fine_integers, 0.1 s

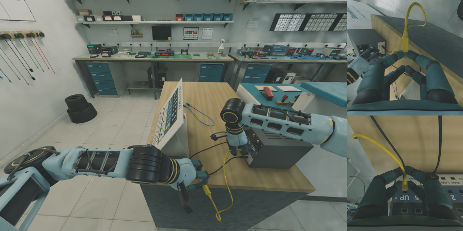R 469 -266 919, -1 -34 -94, 100 0 0, 0, tips 19 -4 129, 19 5 130, -19 10 130, -19 -13 131. L 331 -79 955, 23 -66 -71, -24 67 -70, 1, tips 19 9 130, 19 -8 130, -19 -5 130, -19 5 130. Base. Camera 141 1 1352, 80 2 -60, 2 -100 0
46899,-26588,91939,20344,20295,-3661,0,1877,-358,12886,1857,523,13001,-1857,1019,13037,-1857,-1265,13076,33052,-7929,95525,-4717,27621,-11291,113,1875,888,13007,1857,-845,12984,-1857,-460,12988,-1857,496,12996,0,0,0

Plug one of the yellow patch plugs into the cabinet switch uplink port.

46899,-26441,91866,20344,20295,-3664,0,1869,2457,10745,1857,-3561,9109,-1857,-3330,9152,-1857,3285,9186,33049,-7924,95558,-4717,27625,-11289,0,1871,-1286,11731,1957,2455,10584,-1857,2640,10661,-1857,-2616,10661,3,-19,2
